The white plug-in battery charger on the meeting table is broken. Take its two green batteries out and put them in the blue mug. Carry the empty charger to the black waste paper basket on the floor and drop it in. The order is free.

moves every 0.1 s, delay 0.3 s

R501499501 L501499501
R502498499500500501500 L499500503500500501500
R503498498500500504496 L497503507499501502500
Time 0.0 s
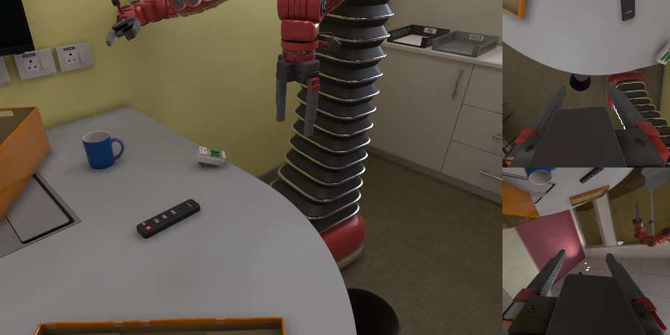C531 R399562552516507402592462512080e436549632 L523583430500600500444500583080e541521475

R505496494501499508500 L493507514499502504500
R507495491502499513497 L490512522498504506500e535521505
R509494488503498517500 L486517531498506509500
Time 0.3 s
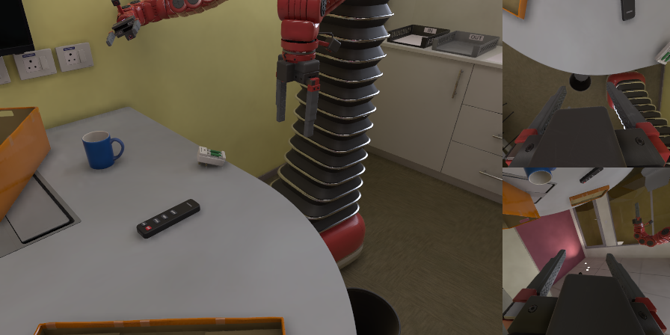C531 R399562552516507402592462512076e436549632 L522583430500600500444500583080e542521475

R510494485503498519500 L482523539498507511500
R510493484503497521497 L478525545499508513496
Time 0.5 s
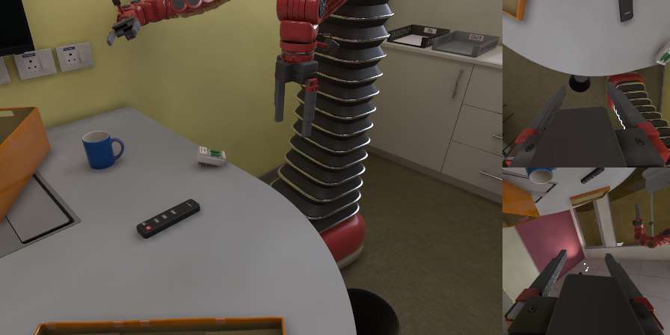C531 R400562551516509402594467513073e437550630 L521585432498600499445500584080e547523476

R510493484503497521500 L476525547498508515500
R510493484504496522497 L475526548498508515495
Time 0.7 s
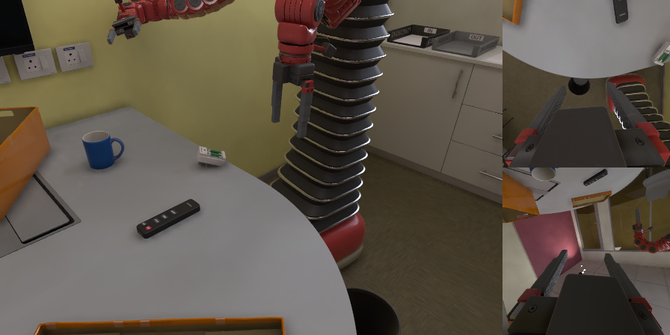C531 R401561549516513402596476513073e439551626 L519587437493600497448499586080e555528478

R510493484504496522500 L475526548497508516500e528543527
R511493483504495522497 L474525548497508516500e523543530
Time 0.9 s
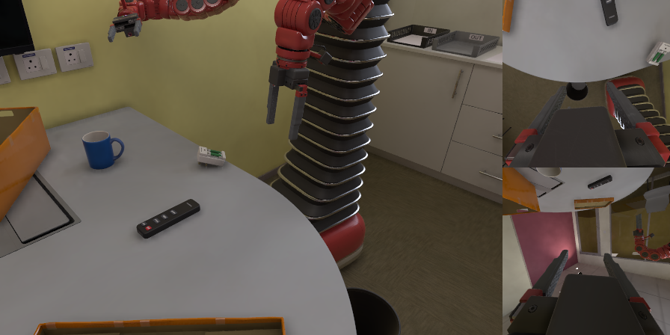C531 R403560546516516403598488514070e441551623 L515592444486599496452497588080e561532482

R510493483504495522500 L474524547496507516500e519542534
R510493483504494522497 L475523546495507516500e518535537
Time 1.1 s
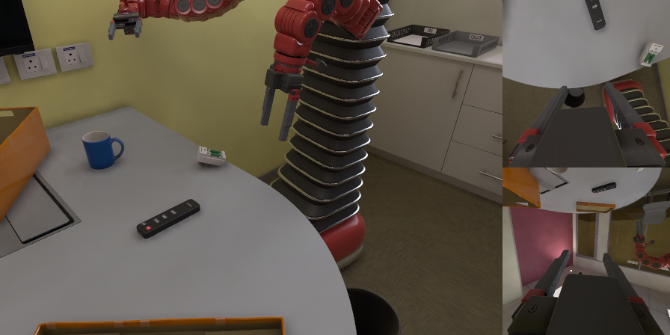C531 R404559543516521403599500516067e442551619 L511597452478598496457495590075e566537486

R510493484504494522500 L475524547495507516500
R510493484505493521497 L476524546494507516496
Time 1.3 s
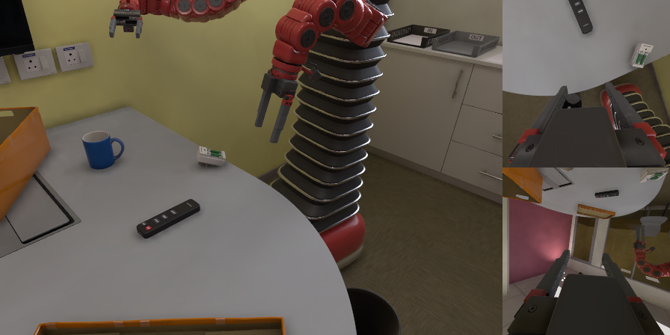C531 R406558540516525405597512519064e443550615 L507601460470595495462493592075e570544491

R510493485505493521500 L475524546494507515500
R511493484505492521496 L476525546494507515495
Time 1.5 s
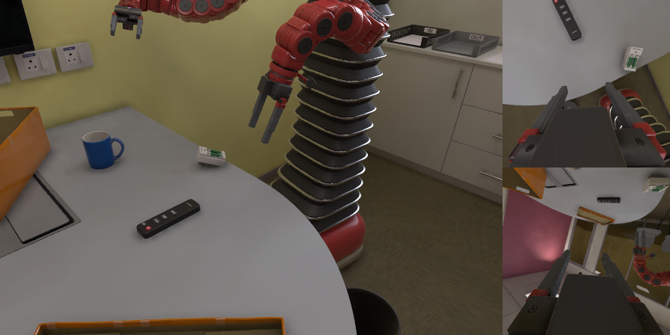C531 R408557538515530406594524523061e444549612 L502606468462592493466492594075e573550498

R511494484505492521500 L476524546494507515500
R510493484505491521497 L476524545493507514500
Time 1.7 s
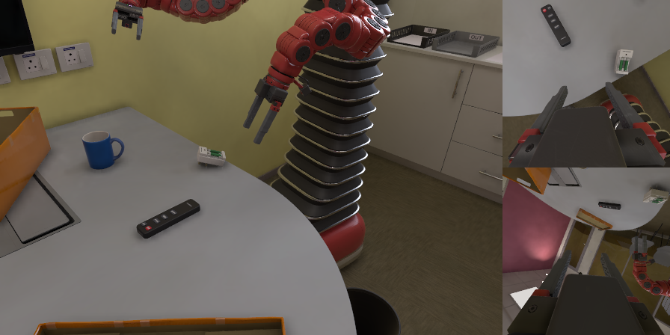C531 R409556535515534407590535527058e444548609 L498610476454588492470493595073e575554504

R510493485505491521500 L476524545492507514500
R510493485505491520500 L478524541493506512500
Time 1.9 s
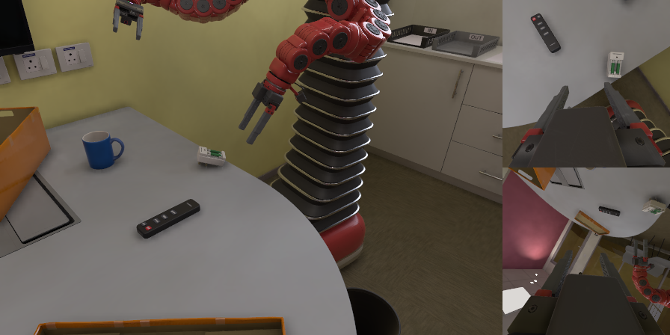C531 R411555532515539409584544532054e445547606 L494614483446584491475494597070e577559510

R509493486504492518500 L480524533494505510500
R508495488504493515497 L484523522496503507497
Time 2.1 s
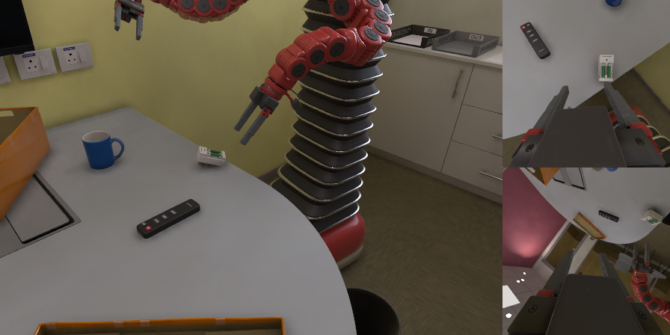C531 R412554529514544411576553538051e445545603 L490619491440579491479495598070e578563516

R506496491503494511500 L488520512497502504497
R504498495502496507500 L493514506499501502497
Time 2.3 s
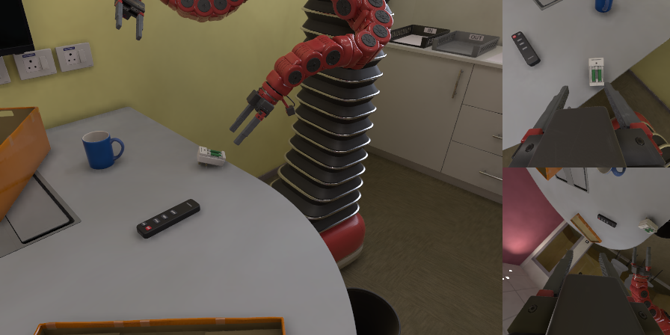C531 R414553527513548413567560544051e445543600 L486623498434574490483498598070e579567520

R502498498 L497507502499500501500
hold
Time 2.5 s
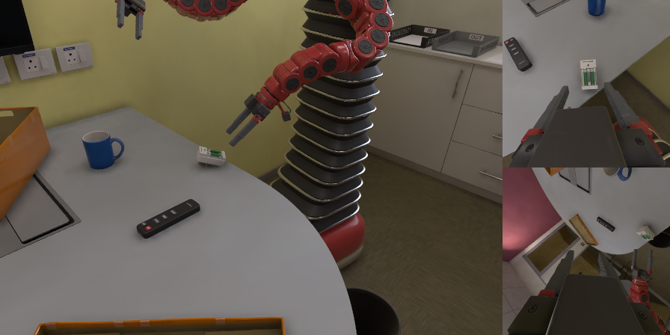C531 R415553524513551415560565548048e445542598 L483627501431572489484499599070e578570523

hold
hold
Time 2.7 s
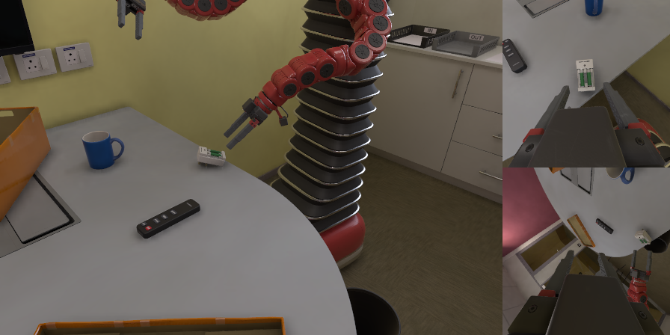C531 R415552523513552416556566550048e445542597 L482629502430571490485500599067e577572523

hold
hold
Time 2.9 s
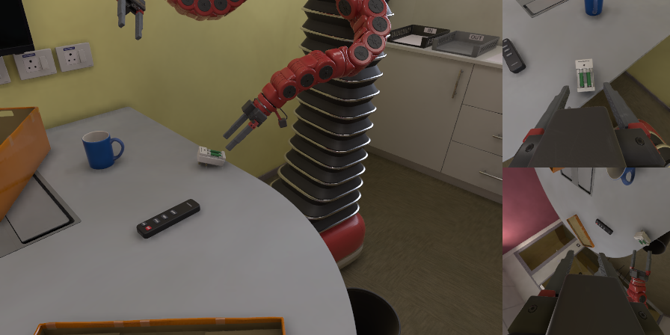C531 R415552523513552416555567550048e445542597 L482630502430570489485500599067e577572523

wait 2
R502498501 L501499501
R502497501
hold
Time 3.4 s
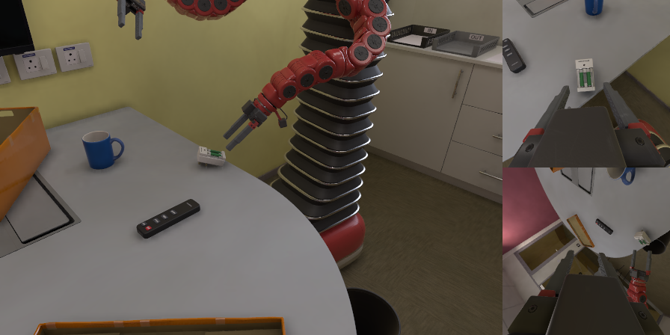C531 R415552523513552416555567550048e445542597 L482630502430571489485500599067e577572523

hold
R501499501
hold
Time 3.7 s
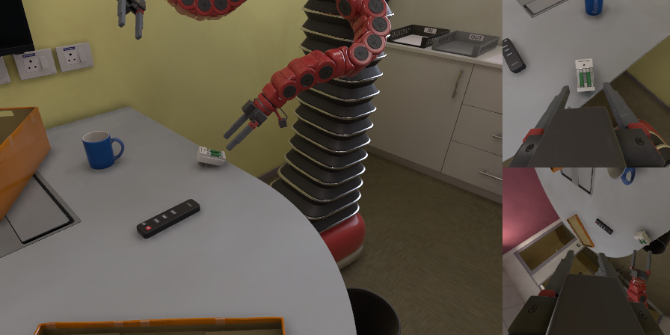C531 R416552524513552416555567550048e445542597 L482630502430571489485500599067e577572524

hold
L499503500
L496509499
L493516498
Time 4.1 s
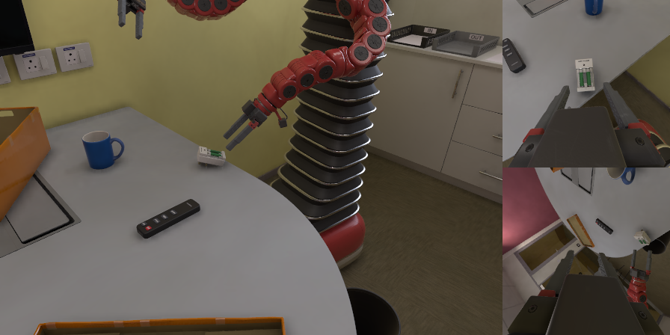C531 R416552524513552416555567550048e445542597 L482630502430571489485500599067e577572524

L491521498
L490523498
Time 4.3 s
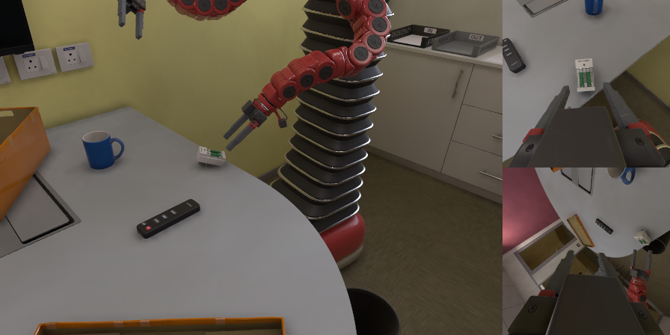C531 R416552524513552416555567550048e445542597 L481631502430571489485500599067e576573523

L490523498500500500489
L490520498
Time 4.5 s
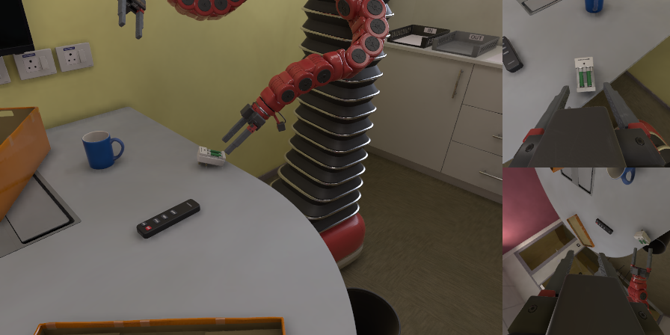C531 R416552524513552416555567550048e445542597 L480634502430571489485500599067e574574523

L493517498
L496510499
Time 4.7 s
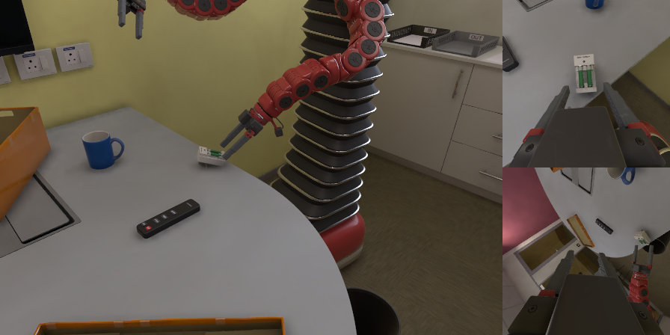C531 R416552524513552416555567550048e445542597 L478639501430570489485500599067e572576523

hold
hold
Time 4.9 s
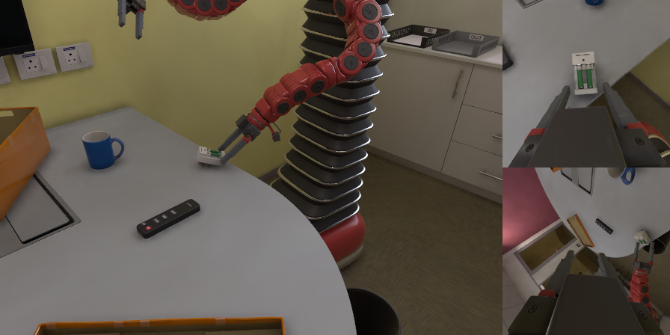C531 R416552524513552416555567550048e445542597 L476642501430571490485500599056e570578522

L501499500500500499460
L501499500500500500460
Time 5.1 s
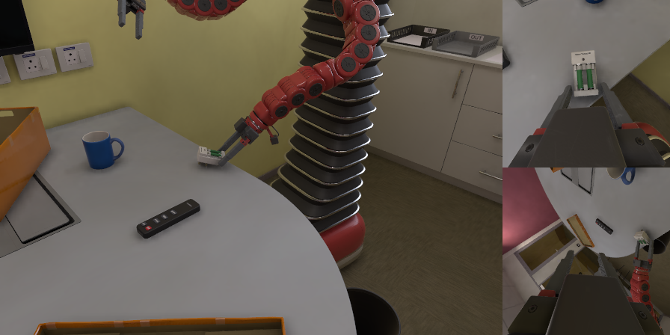C531 R416552524513552416555567550048e445542597 L476643501430570490485500599056e569578522

L500499500500500500460
L501499501500500500490
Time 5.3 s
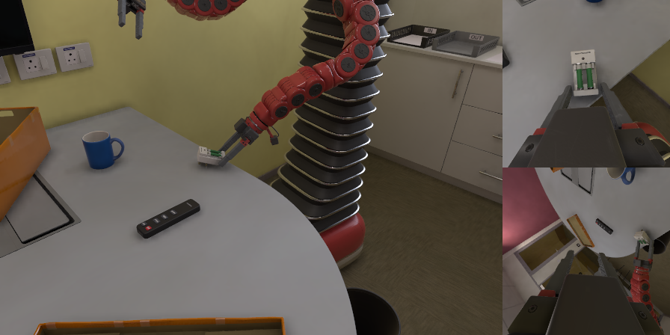C531 R416552524513552416555567550048e445542597 L476643501430571489485500599044e569578523

R501499500500500501494 L501498501500500500490
R502498499501499502500 L501492500500500500490
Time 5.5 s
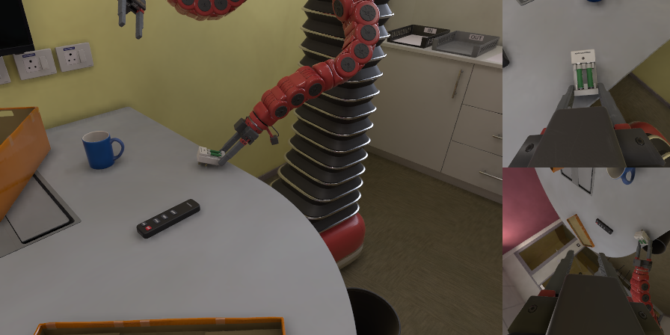C531 R416552524513552416555567550048e445542597 L476643500430571490485500599043e569578522

R503498496501497504480e497498499 L499484500
R505497492502495508500e494496496 L493470498498499501500
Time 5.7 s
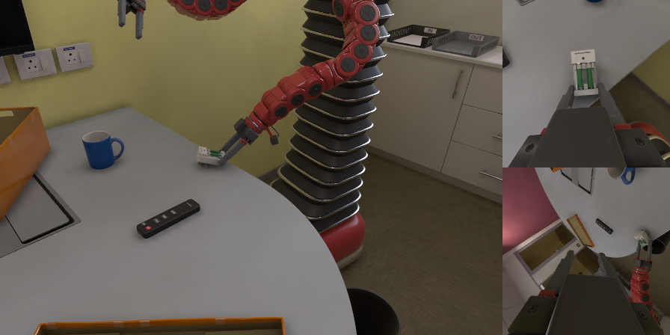C531 R416552524513552416555567550048e445542597 L476643501430571490485500599043e569578523

R507496489503492512490e494495496 L485457496497498502500
R508495486504490516500e494492492 L476447493495496503500
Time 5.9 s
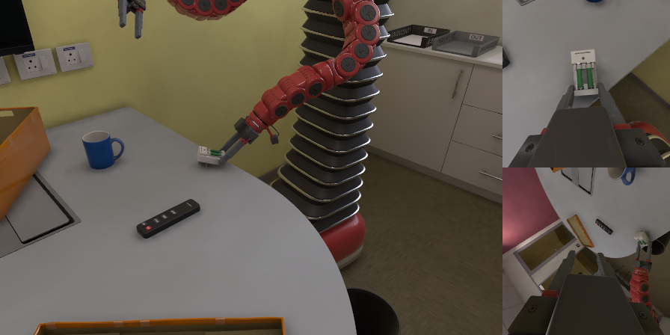C531 R416552523513553416554567551029e445541597 L476642500430571489485500599043e569578522

R509494484505489518500e494489490 L469442489494495504500
R509494482505488519500e494487488 L466440487493494505500
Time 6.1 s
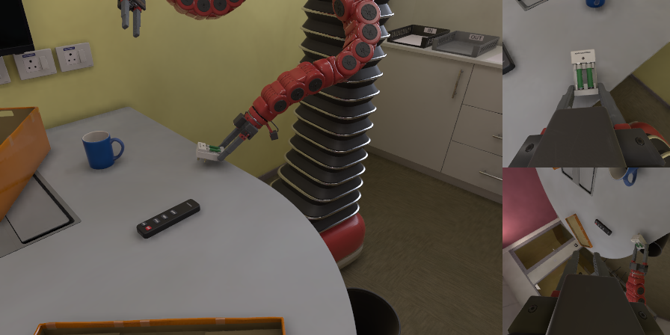C531 R417552521513555418548569554019e444541596 L474636500430571488484501599043e568577523

R510495482505487519500e495486487 L464438487493493505500
R510495482505486518500e495484485 L464438486493493505500
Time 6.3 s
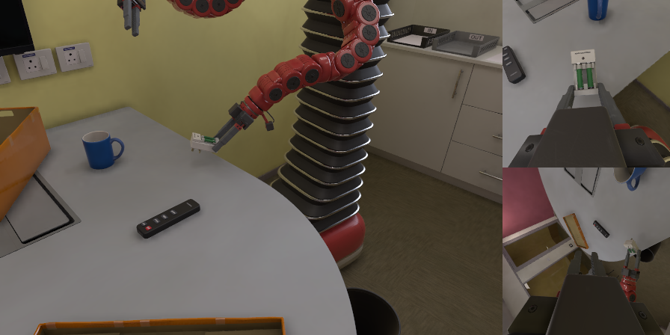C531 R418551519512559420537572559019e443539595 L469626499429569484481504598043e565576525

R510495482506486518500e496482484 L464437487493493505500
R510494482506486518500e497481483 L465440488493493504500
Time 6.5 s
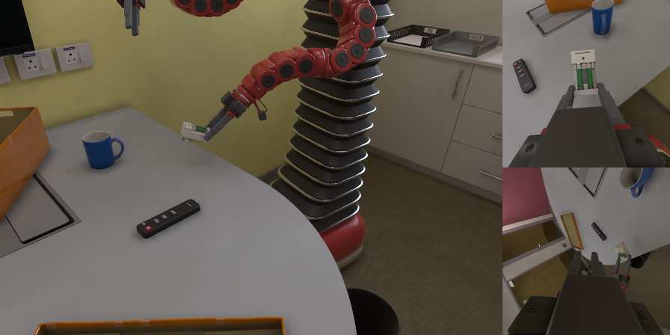C531 R419550515511563423524574563019e442537593 L463617496428566478478507597043e560575526

R510494482506486518500e498480482 L464438488492493505500
R511495483506485517500e500480481 L464438488492494505500
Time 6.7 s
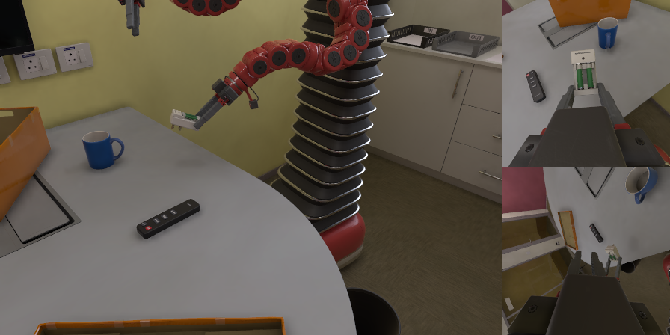C531 R421550512511566426511573567019e442534590 L457606494428564473473511596043e553573526

R510495483506485516500e501478479 L466440488492494505500
R510494483506484516500e503479478 L465438488493494505500
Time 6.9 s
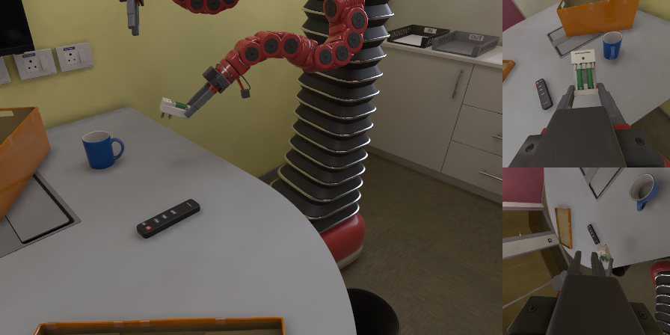C531 R422549509510570429498571570019e441531587 L450596492427560467469514594043e546571526

R510494482506484516500e505478476 L466439489493493504500
R510494483506483515500e507480473 L467442490493494504500
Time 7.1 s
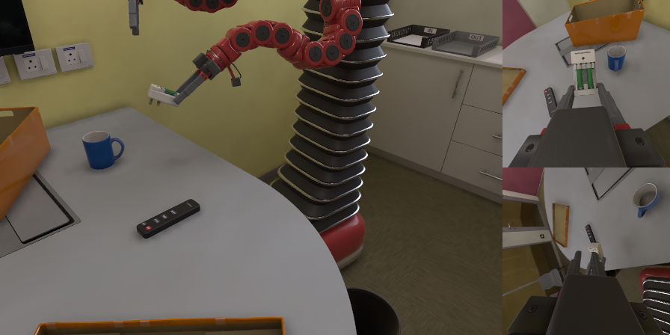C531 R424549506509573433485568572019e441527584 L444586490427557462466517592043e539568526

R510496482506484515500e508479472 L470447491494494504500
R509497481506484514500e511480472 L477458493495495504500e475485497
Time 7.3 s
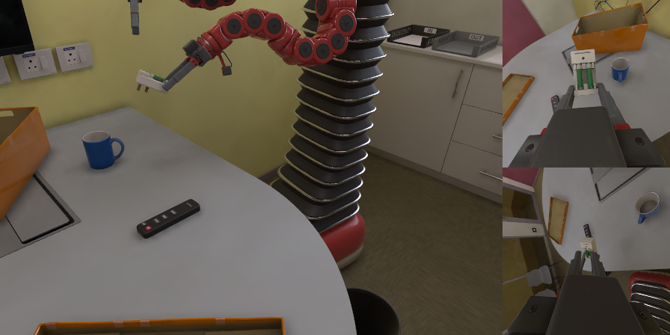C531 R425548503509576436472564572019e442524580 L438576488427554457462520590043e531564525

R507501480505486513500e513483471 L484470495496497503500e476488497
R503506481504490509500 L492482497
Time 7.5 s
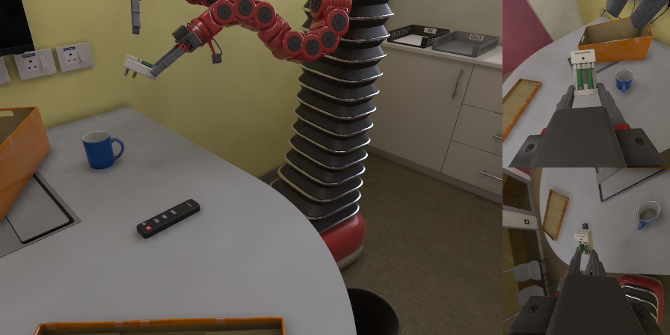C531 R427547500508579439460558571019e443521575 L433567486428550453458522588043e524559524

R500508484
R499507490
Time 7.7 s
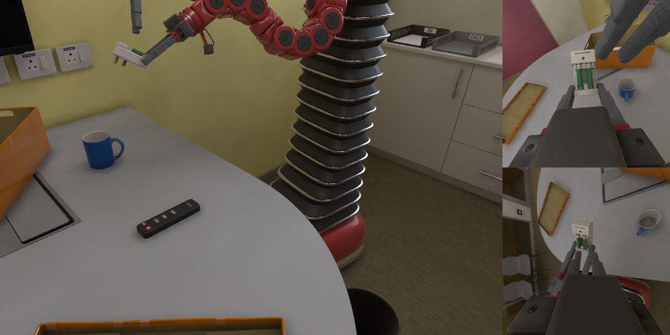C531 R428547497508582443449553568019e445517571 L430562485428548450456524586043e520557524

L501498501
R501500500500500501500
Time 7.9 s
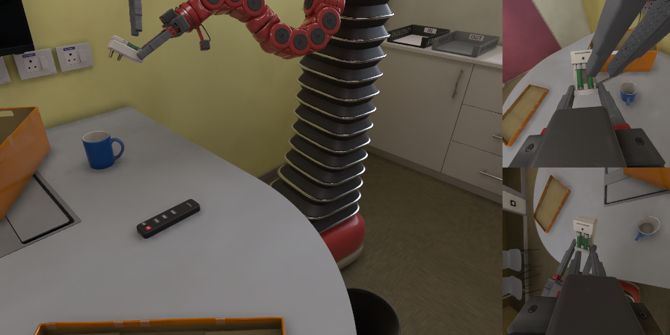C531 R428548493507583444445550567019e447516567 L429560484428547449455524586043e518556523

hold
hold
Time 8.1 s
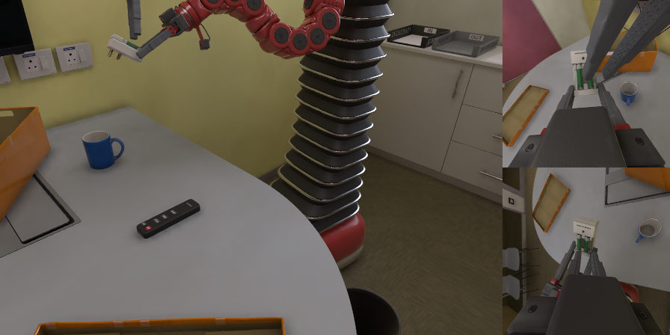C531 R428550492507583445444549567019e447516566 L429560484428547449455524586043e518556523

hold
R498503496
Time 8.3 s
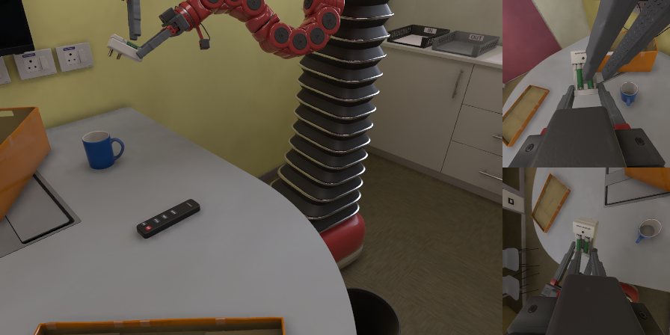C531 R428549492506583444444549567019e448516566 L429559485428547449455524586043e518556523

R496507491500501499500
R495510488
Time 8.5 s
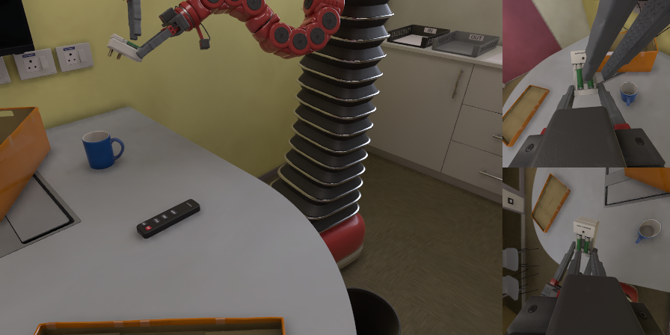C531 R428549492506583445444549567019e448516566 L429559484428547449455524586043e518556523

R496509488
R497507491
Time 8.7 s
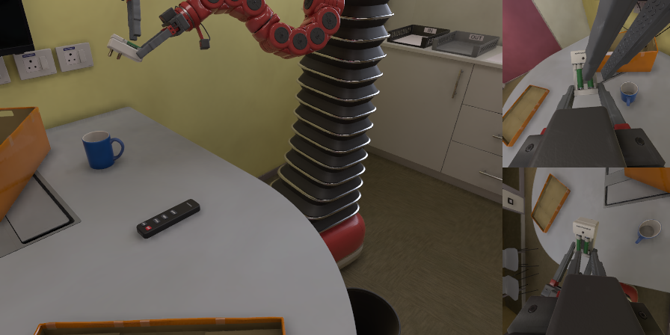C531 R427551491507583445444549567019e448516565 L429559485428547449455524586043e518556523

R499503495500500501500
hold
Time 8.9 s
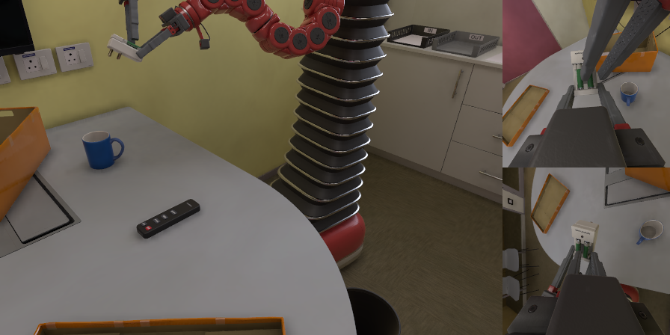C531 R426553489507583445445550567019e448516562 L429560484428547449455524586043e518556523

R500500500
hold
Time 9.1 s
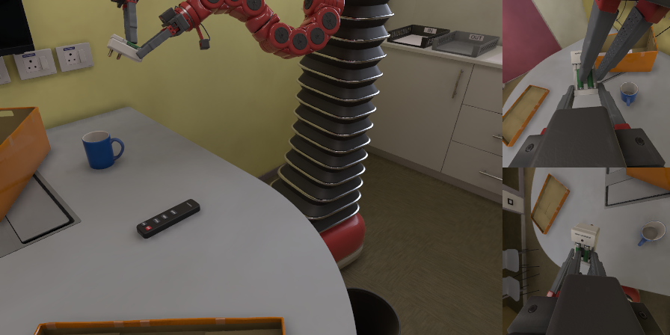C531 R426554487507583445445550567019e449516561 L429560484428547449455524586043e518556523

R500500500500500500481
hold
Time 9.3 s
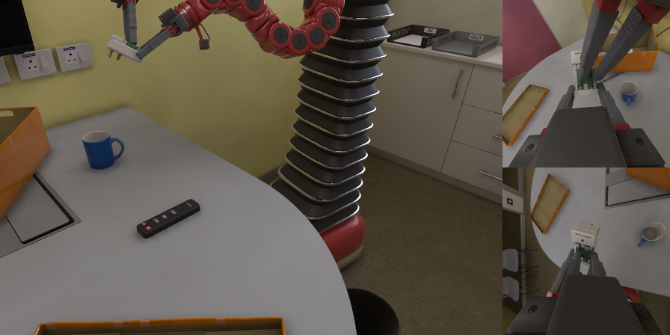C531 R426554487507583445444549567019e449516561 L428560484428548449455524586043e518556523

hold
hold
R501499501
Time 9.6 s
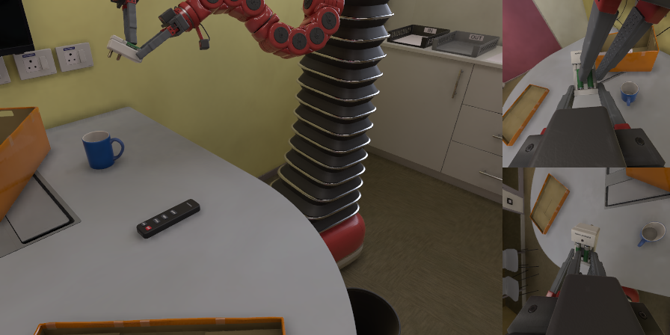C531 R426554487507583445444549567011e449516561 L428560484428548449455524586043e518556523

R502496503
R503492505
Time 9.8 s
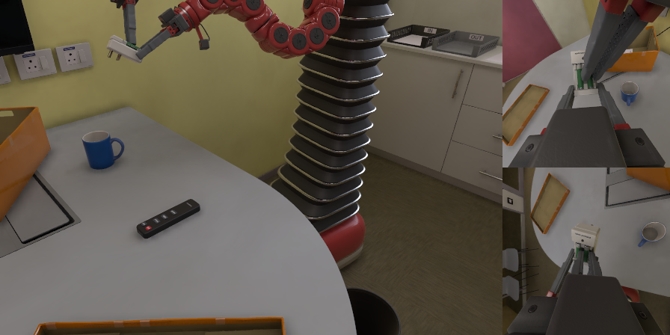C531 R426554487507583445444549567009e449516561 L428560484428548449455524586043e518556523

R501487508
R496482511500501501500
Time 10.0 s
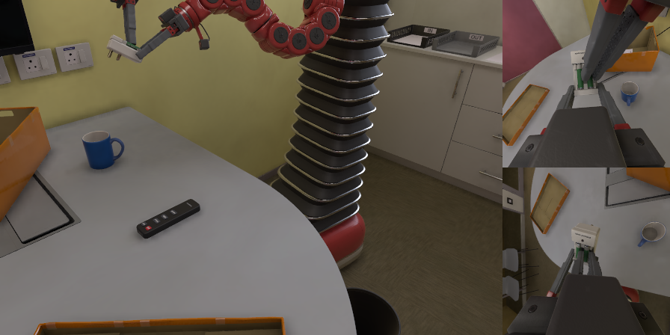C531 R426553487507583445444549567009e449516561 L428560484428547449455524586043e518556523

R479480515502502505500
R461481518503503510500
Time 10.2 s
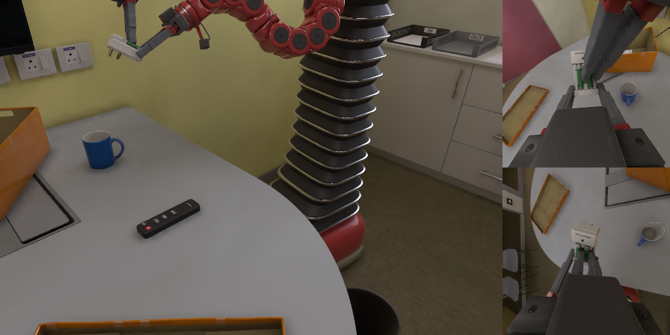C531 R426552488507583445445549567009e449516562 L429559485427546449455524586043e518556524

R442484520505506516500
R443492517507505518500
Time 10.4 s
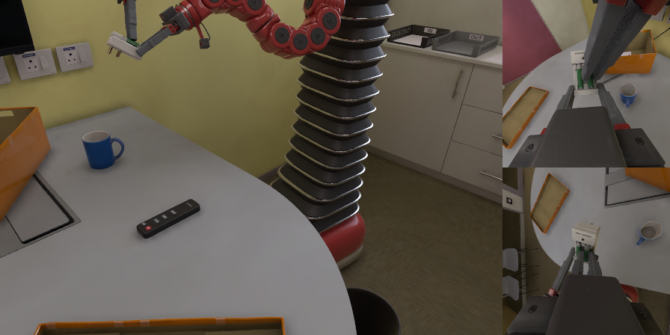C531 R426550490507584446444548567009e448514562 L428558485427546450456524586043e518556524

R459495512506504515500
R478498507
